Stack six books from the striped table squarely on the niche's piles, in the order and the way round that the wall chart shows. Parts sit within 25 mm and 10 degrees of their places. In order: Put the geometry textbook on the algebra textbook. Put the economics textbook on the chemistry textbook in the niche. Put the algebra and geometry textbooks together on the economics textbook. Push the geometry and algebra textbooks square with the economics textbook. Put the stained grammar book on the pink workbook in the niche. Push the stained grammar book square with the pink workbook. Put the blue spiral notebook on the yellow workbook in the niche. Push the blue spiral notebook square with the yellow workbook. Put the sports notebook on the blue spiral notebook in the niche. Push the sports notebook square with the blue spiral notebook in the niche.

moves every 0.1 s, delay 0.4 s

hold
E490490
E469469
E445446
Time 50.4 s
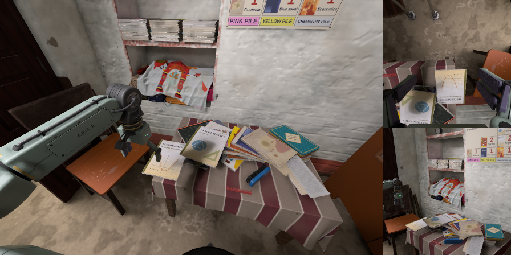C538 R456605342500600500404500527120e421557259 E516538

E436436
E448449
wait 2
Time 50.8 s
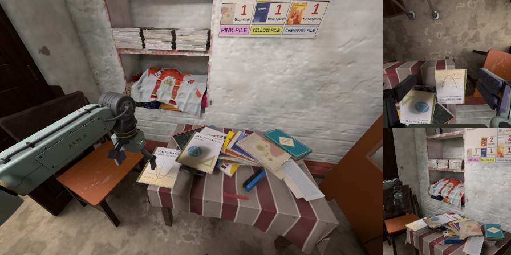C534 R448606338500600500402500521120e419558253 E512534

hold
hold
hold
hold
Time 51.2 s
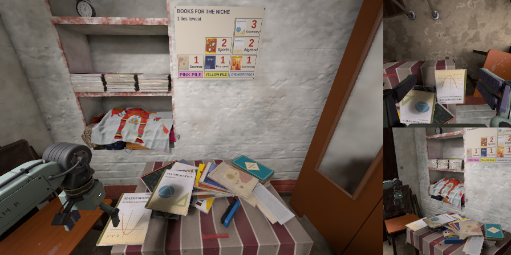C522 R427610323500600500400500500120e416562234 E500523

hold
R500497500
R500491500e500491500
R500483500e500482500
R500476500e500477500
R500474500e500477500
R500475500e500477500
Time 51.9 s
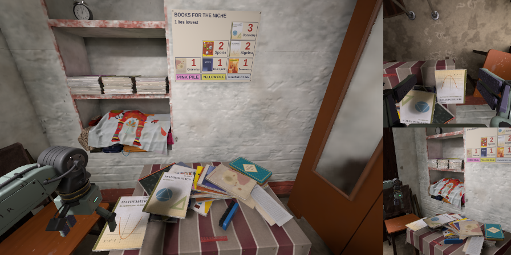C522 R426610322500600500400500499120e416562234 E500522

R500476500e500477500
R500478500e500478500
R500478500e500478500
R500478500e500478500
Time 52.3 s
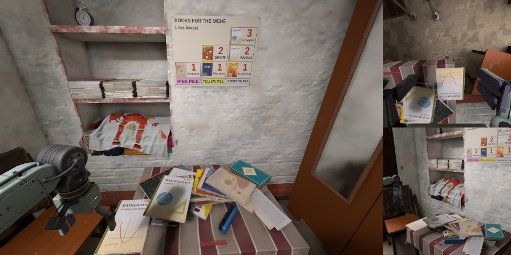C522 R426609322500600500400500499120e416562234 E500522

R500482500e500479500
R500489500e499484500
hold
R500500500
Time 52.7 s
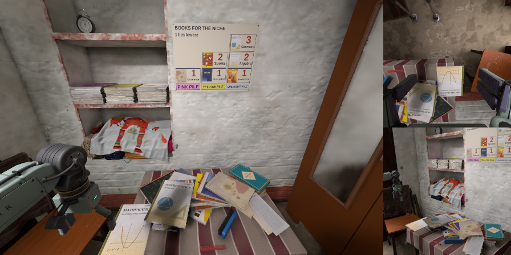C522 R426609322500600500400500499120e416562234 E500522

hold
hold
hold
B498499499
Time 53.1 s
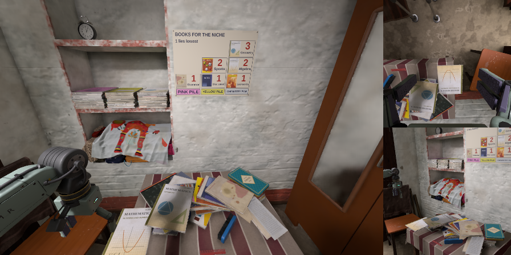C522 R426611322500600500400500499120e416563234 E500522

B490497495
B476494488
B462492481
B451489475
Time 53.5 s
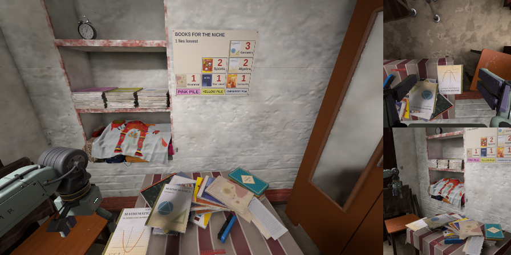C522 R426611322500600500400500499120e416563234 E500522

B443487471
B441486469
B440487469
B446488472
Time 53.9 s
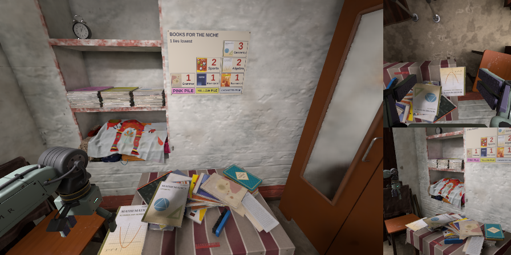C522 R426611322500600500400500499120e416563233 E500522

B453489476
B463491481
B476495487
hold
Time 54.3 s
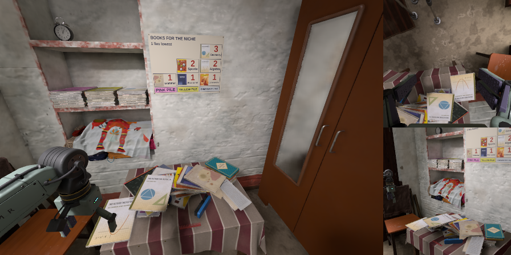C522 R426611323500600500400500499120e415563234 E500522

hold
hold
hold
hold
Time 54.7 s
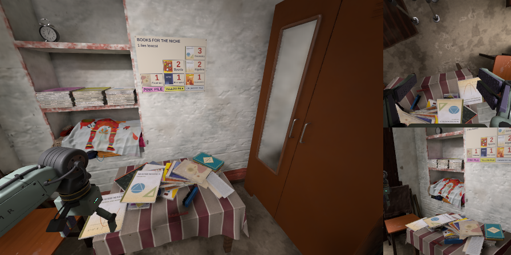C522 R426611323500600500400500499120e415563234 E500522

hold
hold
hold
R498501502501500501500
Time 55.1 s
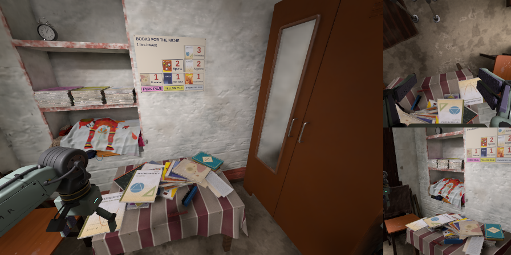C522 R426611322500600500400500499120e416563234 E500522

R495504504502499502500
R491507507502498504500
R487509511504498506500
R484511514505498507500
R480513516506497509500
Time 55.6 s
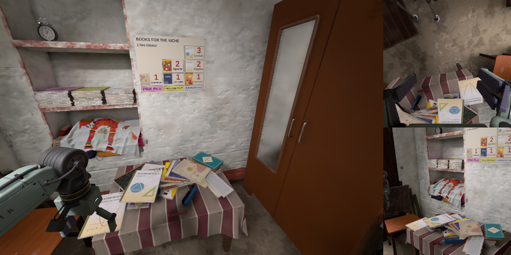C522 R426611323499600501400499499120e416563234 E500522

R477514519508497510500
R475514522509498512500
R473514524510499513500
R472514527512499515500
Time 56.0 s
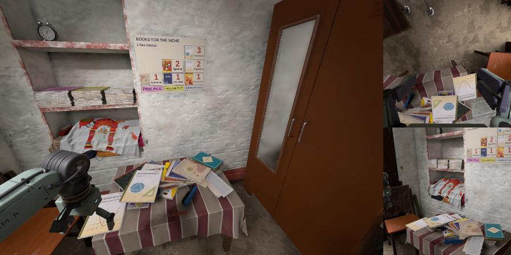C522 R420615327492599506400492496120e415565234 E500522

R472512528513501516500
R473510530513502517500
R476508533514504517500e498510506
R480507535515506517500e498512505
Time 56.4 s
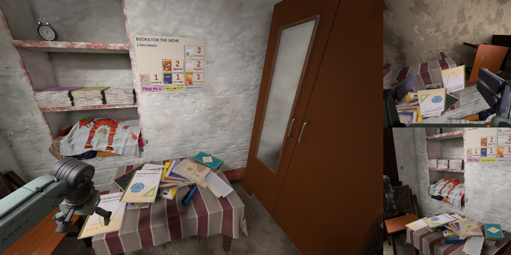C522 R410621336475595517403476491120e414568236 E500522

R486504535515509517500e498514504
R493503536515511517500e498515505
R500502537515514517500e498516504
R509502536514516517500e498517503
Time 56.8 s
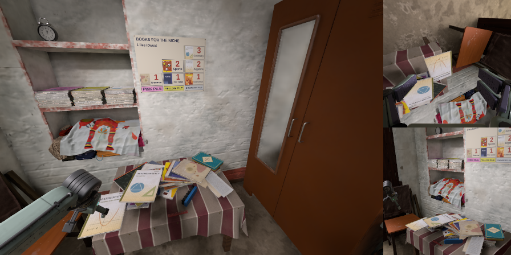C522 R398626349455583534411457487120e413573239 E500522

R519502535513519516500e499516505
R528504533512521515500e499515504
R536506530511522514500e499517504
R541508525509523514500e499515505
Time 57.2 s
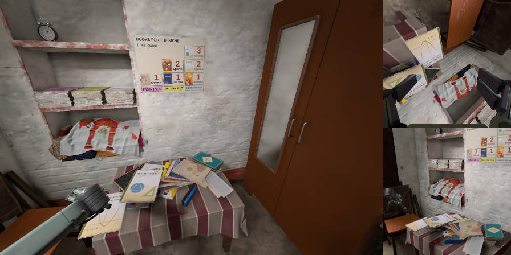C522 R394628364444561557422438489120e412579241 E500522

R535510517507521514500
R520508507506517514500
R507508500505513515500e500498495
R502509496504511515500
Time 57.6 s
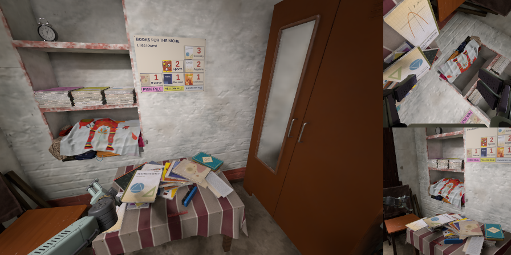C522 R405629378453537580436423498120e412585244 E500522

R504511495502511514500e500493497
R505515493500511513500
R506514492499511513500e500495495
R506517490499510512500
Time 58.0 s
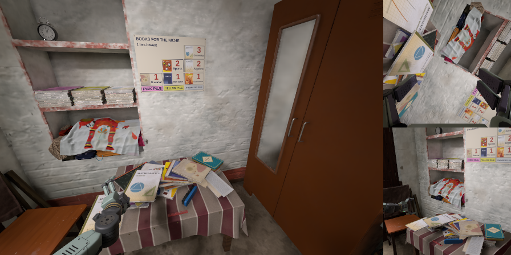C522 R415633382469522592454411506120e412590243 E500522

R507517491498510510500
R507518491497509509500e500494499
R506517491497508508500
R506515491497507507500e500493502
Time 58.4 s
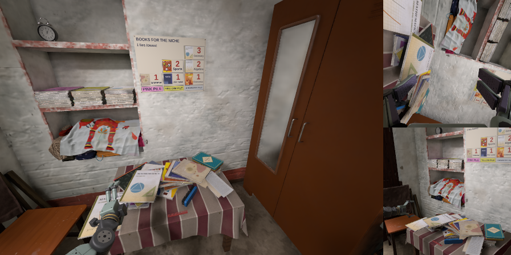C522 R417639379480516597474404511120e412589241 E500522

R504514491497505506500
R504511493498505505500
R502509495498504503500e501501498
R501506497499502502500e500498502
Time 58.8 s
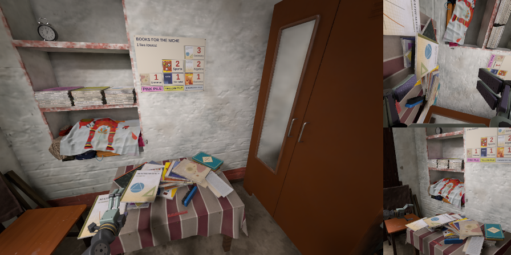C522 R420646376491517598490402516120e412589239 E500522

Re500497502
R501502499
hold
hold
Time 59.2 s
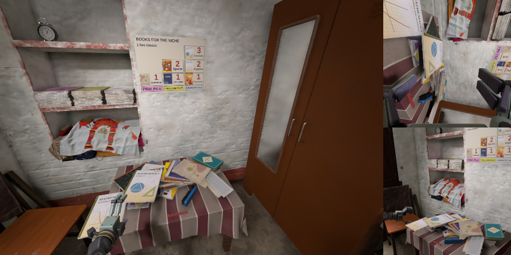C522 R421652372496520598498402520120e412589238 E500522

hold
hold
R500497500
E500513
